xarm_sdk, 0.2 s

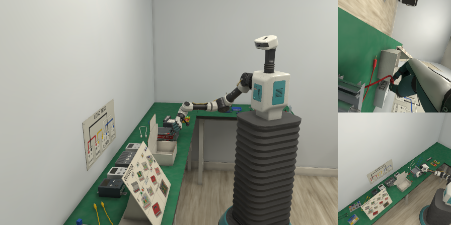R 544 -368 99, 85 5 -52, -3 100 3, 0, tips 14 36 125, 16 58 126, 7 45 63, -11 43 56, -22 42 52. Base. Camera 1325 1625 920, -35 -89 -30, -93 37 -1
arm.set_servo_cartesian([544.5, -368.2, 99.4, 176.6, 58.8, 179.1])
arm.set_gripper_position(2)
arm.move_thumb(14.4, 36.2, 124.5)
arm.move_index(15.7, 58.1, 126.2)
arm.move_middle(6.7, 44.9, 63.1)
arm.move_ring(-10.6, 42.7, 56.2)
arm.move_little(-22.1, 41.9, 51.6)
base.move(0.0, 0.0, 0.0)

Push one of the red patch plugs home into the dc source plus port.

arm.set_servo_cartesian([563.2, -380.4, 127.4, 176.4, 60.4, 177.1])
arm.set_gripper_position(0)
arm.move_thumb(15.9, 46.0, 121.6)
arm.move_index(16.9, 48.7, 123.2)
arm.move_middle(6.7, 45.0, 63.6)
arm.move_ring(-10.7, 42.8, 56.1)
arm.move_little(-21.5, 41.3, 52.2)
base.move(0.1, 0.1, 0.0)
